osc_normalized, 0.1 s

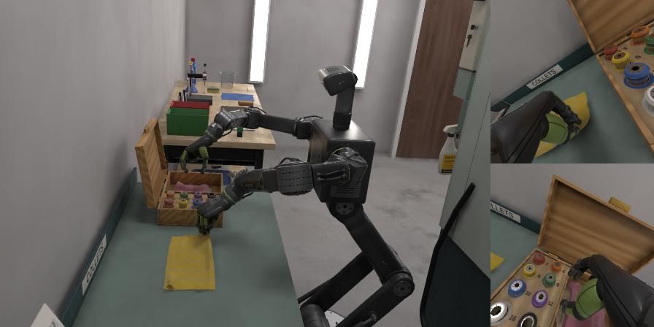R 553 -54 163, 1 23 -97, 100 -5 -1, 47, tips 15 16 124, 24 78 125, 6 78 125, -10 40 66, -21 39 59. L 503 203 47, 12 -1 -99, -96 -24 -11, 0, tips 13 -38 125, 24 -48 125, 6 -49 126, -10 -41 58, -22 -40 52. Base. Camera 496 1540 792, -8 -93 -35, -100 6 7

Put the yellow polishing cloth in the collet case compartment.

[0.000, 0.026, 0.002, 0.025, -0.009, -0.014, -0.05, 0.000, 0.000, 0.000, 0.000, 0.000, 0.000, 0.000, 0.000, 0.000, 0.000, 0.000, 0.000, 0.000, 0.000, 0.000, 0.014, 0.004, 0.029, -0.010, 0.009, 0.006, 1.00, 0.000, 0.000, 0.000, 0.000, 0.000, 0.000, 0.000, 0.000, 0.000, 0.000, 0.000, 0.000, 0.000, 0.000, 0.000, 0.000, 0.000, 0.000]
